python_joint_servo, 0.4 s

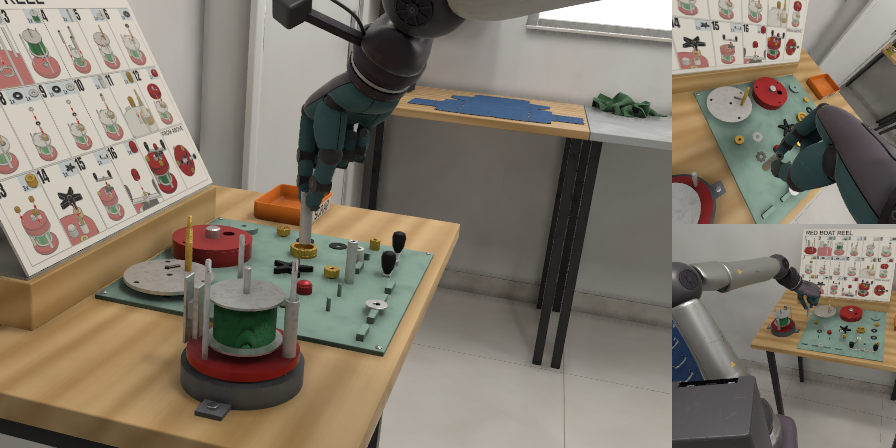R joints -40 29 -70 97 3 42 56, 538 -186 140, 15 3 -99, 26 -97 1, 0, tips 15 37 124, 17 57 126, 7 45 63, -10 43 56, -22 42 51. Torso joints 521. Base. Camera 588 554 339, -10 -95 -29, -99 8 8
arm.servo_j([-0.701, 0.503, -1.227, 1.695, 0.051, 0.737, 0.979])
arm.gripper.move(0.000)
arm.move_thumb(0.015, 0.037, 0.124)
arm.move_index(0.017, 0.057, 0.126)
arm.move_middle(0.007, 0.045, 0.063)
arm.move_ring(-0.010, 0.043, 0.056)
arm.move_little(-0.022, 0.042, 0.051)
torso.move(0.521)
base.move(0.000, 0.000, 0.000)

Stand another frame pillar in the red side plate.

arm.servo_j([-0.754, 0.462, -1.112, 1.525, 0.050, 0.827, 0.856])
arm.move_thumb(0.016, 0.049, 0.120)
arm.move_index(0.018, 0.045, 0.122)
arm.move_ring(-0.011, 0.042, 0.056)
arm.move_little(-0.021, 0.041, 0.051)
